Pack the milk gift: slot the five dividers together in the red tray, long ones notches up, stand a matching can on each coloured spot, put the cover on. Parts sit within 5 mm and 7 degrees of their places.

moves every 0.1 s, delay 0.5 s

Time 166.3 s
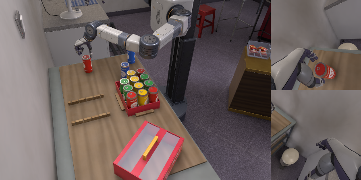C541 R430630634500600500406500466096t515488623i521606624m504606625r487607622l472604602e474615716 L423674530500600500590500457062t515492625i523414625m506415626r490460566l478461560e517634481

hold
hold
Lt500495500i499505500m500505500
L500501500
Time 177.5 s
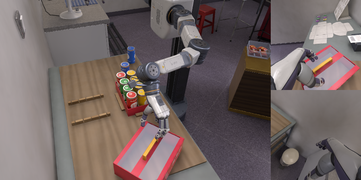C541 R429630634500600500406500466096t515488623i521606624m504606625r487607622l472604602e475614716 L515664374474592471424499566063t515492625i524414626m506414626r490460566l478461559e566629463

hold
hold
L498508497t500489500i500511500m500512500
L497515494
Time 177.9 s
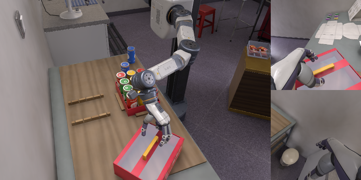C541 R429630634500600500406500466096t515488623i521606624m504606625r487607622l472604602e475614716 L516668370478591466416500554063t515492625i524414626m506414626r490460566l478461559e560630463

L495519492t500489500i500511500m500512500
L496516493t500490500i500513500m500513500
L497510496t500490500i500511500m500506500
Lt500491500i500506500m500506500
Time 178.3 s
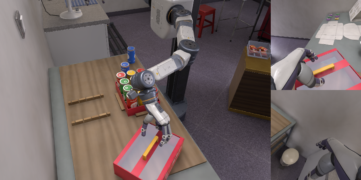C541 R429630634500600500406500466096t515488623i521606624m504606625r487607622l472604602e475614716 L516668370478591465415500553063t515492625i524414626m506414626r490460566l478461559e560631463

L500500500t500496500i500504500m500503500
Lt500499499i500503499m500503499
Lt500493498i499505499m500505498r500500499l501500499
L500501500t500495500i500506500m500506500r500500501l500500501
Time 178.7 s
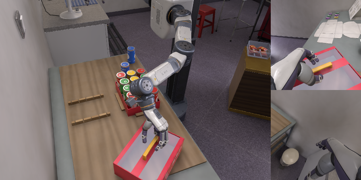C541 R429630634500600500406500466096t515488623i521606624m504606625r487607622l472604602e475614716 L514675367478591466415500553033t515478625i524430626m506431626r490460566l478461559e554633464

L500501500t500497500i500504500m500504500
Lt500498501i500504500m500504501r500500501l500500501
Lt500496500i500506500m500505500
Lt500501500i500501500
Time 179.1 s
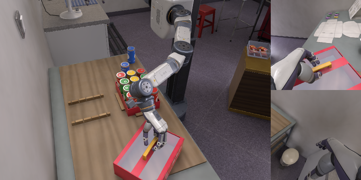C541 R430630634500600500406500466096t515488623i521606624m504606625r487607622l472604602e475614716 L514675367478591465415500553021t515472624i524436625m506436625r490460566l478461559e554633464

Lt500496499i500501499m500501499r500500499
Lt501489497i499503498m500503498r500500497l500500498
Lt502482494i498506497m499505496l501500497
Lt501482494i498507497m499507496r500500497
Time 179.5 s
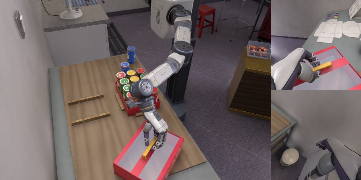C541 R430630634500600500406500466096t515488623i521606624m504606625r487607622l472604602e475614716 L514675367478591465415500553012t515468625i524441626m506441626r490460567l479461560e554633464

Li498509497m499508496r500500497l501499497
L500494500500501500500r500500497
L500483500500504500500r500500497l500500498
L500472501500508500500r500500497l500500498
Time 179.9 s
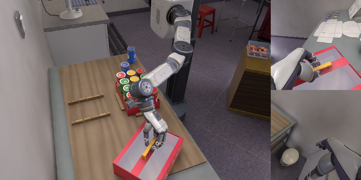C541 R429630634500600500406500466096t515488623i521606624m504606625r487607622l472604602e475614716 L514675367478591466415500553009t515466624i523442625m506442625r490460564l479461558e554633464

L501466504500514500500
L501466508500518500500r500499497l500499498e537487496
L500468512500520500500
L499471517500520500500
L498473521500520500500r499499499l500499498
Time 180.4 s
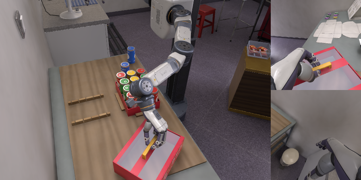C541 R429630634500600500406500466096t515488623i521606624m504606625r487607622l472604602e475614716 L514671367477591466417500556009t515466624i523442625m506442625r490460561l479460555e557631464

L497476524501520501500
L496480527501520501500
L496483529500520500500r500499499
L496486531500520500500
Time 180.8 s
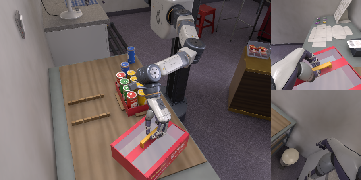C541 R430630634500600500406500466096t515488623i521606624m504606625r487607622l472604602e475614716 L514658371470591473434500575009t515466624i523442625m506442625r490459558l479460553e572627463

L496489532501520500500
L496491532501520500500
L496492532500519501500
L496494533500520501500
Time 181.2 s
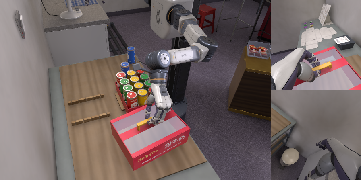C541 R430630634500600500406500466096t515488623i521606624m504606625r487607622l472604602e475614716 L512649382463591483458500591009t515466624i523442625m506442625r490459557l478459551e585626464

L496496533501520500500
L496497533501520500500
L495498533500520500500
L495498533500520500500
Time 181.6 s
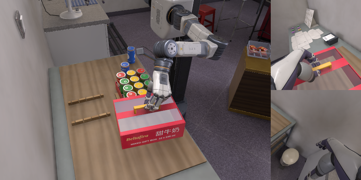C541 R429630634500600500406500466096t515488623i521606624m504606625r487607622l472604602e475614716 L511644396460591494485500599009t515466624i523442625m506442625r490458556l478459551e595625467

L495499533501520500500
L495499533501520501500
L495500533500519501500
L495500534500519500500e508504503
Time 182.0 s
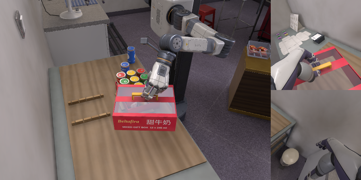C541 R429630634500600500406500466096t515488623i521606624m504606625r487607622l472604602e475614716 L509643410460591505513500599009t515466624i523442625m506442625r490458556l478459551e603624470

L495499534500520500500
L495499534501520500500
L495500533501520500500
L494500534500520500500
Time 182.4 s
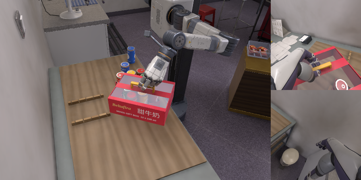C541 R429630634500600500406500466096t515488623i521606624m504606625r487607622l472604602e475614716 L507642424462591516540500592009t515466624i523442625m506442625r490458556l478459551e608623472

L494499534500520500500
L494499534500520500500
L494499533501519500500
L494500533501519500500
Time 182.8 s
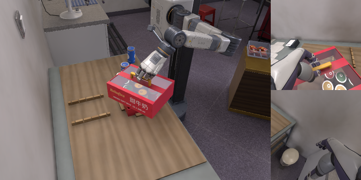C541 R429630634500600500406500466096t515488623i521606624m504606625r487607622l472604602e475614716 L505643438469591526563500577009t515466624i523442625m506442625r490458556l478459551e610625473

L495500531501518500500
L496500526500515500500
L497499517500510500500
L499499508500505500500
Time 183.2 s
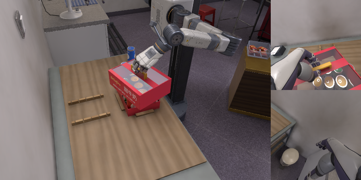C541 R429630634500600500406500466096t515488623i521606624m504606625r487607622l472604602e475614716 L503642452477592533583500556009t515466624i523442625m506442625r490458556l478459551e610625473

hold
hold
hold
L500512499502499501500
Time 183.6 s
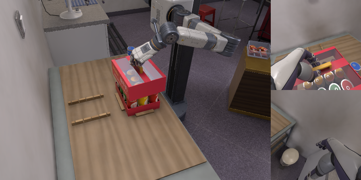C541 R429630634500600500406500466096t515488623i521606624m504606625r487607622l472604602e475614716 L502643464486591538593500536009t515466624i523442625m506442625r490458556l478459551e608625472

L499524499503499502500
L500536500
L500540500e508502504
L501534500
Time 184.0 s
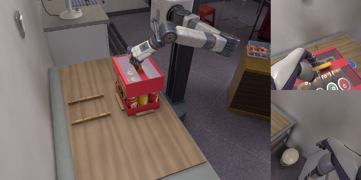C541 R430630634500600500406500466096t515488623i521606624m504606625r487607622l472604602e475614716 L502642466487591538594500533009t515466624i523442625m506442625r490458556l478459551e607625472

L500524500
L500516500
L500514500
L500512500
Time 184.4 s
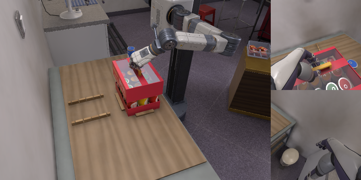C541 R430630634500600500406500466096t515488623i521606624m504606625r487607622l472604602e475614716 L501653465485590541594501534009t515466624i523442625m506442625r490458556l478459551e611625473

L500512500
L500508500
hold
hold
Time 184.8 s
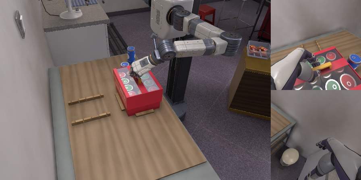C541 R429630634500600500406500466096t515488623i521606624m504606625r487607622l472604602e474615716 L501663465485590541594501534009t515466624i523442625m506442625r490458556l478459551e611625474

Lt501488496i499507498m500506498r500499500
Lt500496499i500502499m500502499
Lt500501500i500499500m500499500r500501500
Lt500503500i500497500m500497500r500501500
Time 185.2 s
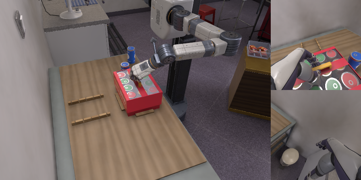C541 R430630634500600500406500466096t515488623i521606624m504606625r487607622l472604602e474615716 L501667465485590541594501534009t515466624i523442625m506442625r490458556l478459551e611625474

Lt500505500i500495500m500495500
Lt500511500i500488500m500488500r500500503l500500503
Lt500509500i500490500m500490500r500501504l500501503
Lt500505500r500501508l501502506
Ll500501504
Ll500500503
L500498500r500500502l500500502
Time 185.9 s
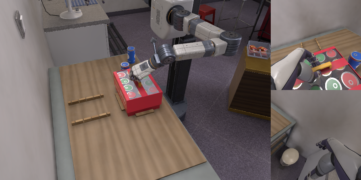C541 R430630634500600500406500466096t515488623i521606624m504606625r487607622l472604602e474615716 L501667465485590541594501534021t515472624i523436625m506436625r490458557l478459551e611625474

L500488500
L500475500r500500501
L501461499l500500501
L503453496
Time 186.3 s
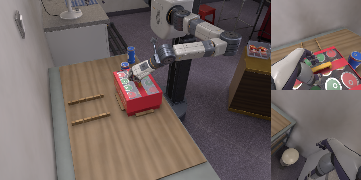C541 R429630634500600500406500466096t515488623i521606624m504606625r487607622l472604602e474615716 L501667465485590541594501534033t514477624i523429625m506429625r490459564l478460557e611625474

L508451490
L512457484
L516470480l501501501
L516486480
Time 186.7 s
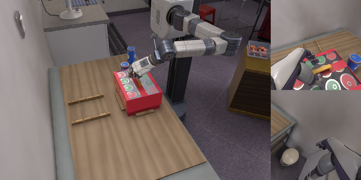C541 R429630634500600500406500466096t515488623i521606624m504606625r487607622l472604602e474615716 L501658465485590541594501534033t514477624i523429625m506429625r490459566l478460558e611625474

L511496486
L504499494
hold
hold
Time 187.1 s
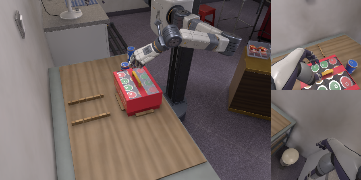C541 R429630634500600500406500466096t515488623i521606624m504606625r487607622l472604602e474615716 L506641460485590540594501534033t514477624i523429625m506429625r490459566l478461559e610625473

hold
hold
hold
hold
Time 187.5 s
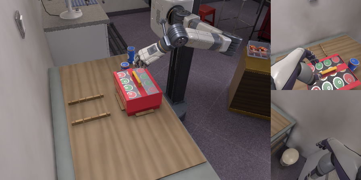C541 R430630634500600500406500466096t515488623i521606624m504606625r487607622l472604602e474615716 L509640456485590541594501534033t514477624i523429625m506429625r490459566l479461560e611625473

hold
hold
hold
hold
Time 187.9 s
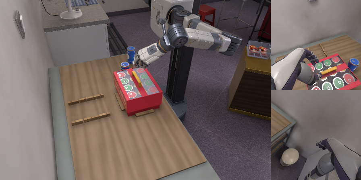C541 R430630634500600500406500466096t515488623i521606624m504606625r487607622l472604602e474615716 L509640456485590541594501534033t514477624i523429625m506429625r490459566l479461560e611625473

hold
hold
hold
hold
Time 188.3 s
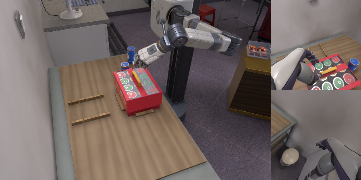C541 R429630634500600500406500466096t515488623i521606624m504606625r487607622l472604602e474615716 L509640456485590541594501534033t514477624i523429625m506429625r490459566l479461560e610625473

done
